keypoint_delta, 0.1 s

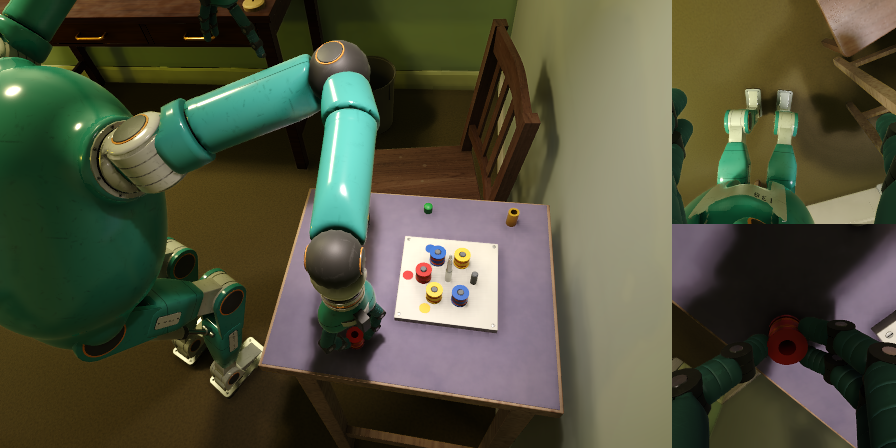R -65 723 303, 0 100 0, 78 0 62, 18, tips 0 -18 145, 12 18 147, -12 18 147. L -289 561 902, 0 100 0, 80 0 -60, 126, tips 0 75 145, 12 -74 147, -12 -74 147. Base. Camera 768, -10 80 58, 99 13 0

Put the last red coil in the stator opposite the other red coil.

R534466517510500510489500489t500512496i500490496m500489496 L500500500 B500500500
